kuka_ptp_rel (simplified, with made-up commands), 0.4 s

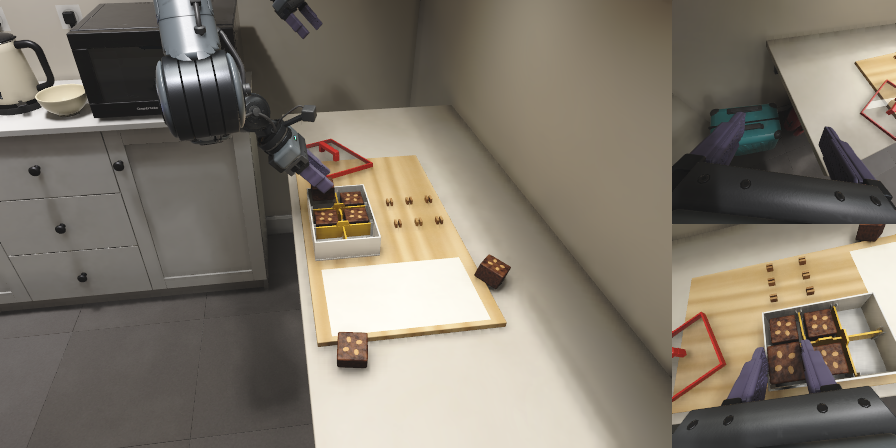R joints -7 42 -77 109 73 -48 -145, 266 -243 101, 64 -22 -74, -33 -95 0, 43. L joints 21 66 -43 84 -36 14 -136, 523 385 221, 49 -54 -68, -74 -67 0, 94. Torso joints 652. Base. Camera -89 -1013 626, 36 71 -61, 89 -45 0

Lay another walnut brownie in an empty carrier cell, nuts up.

R: PTP_REL {A1 0.16, A2 -1.18, A3 0.35, A4 -4.13, A5 -3.07, A6 0.74, A7 4.07}
R: GRIP(43.0)
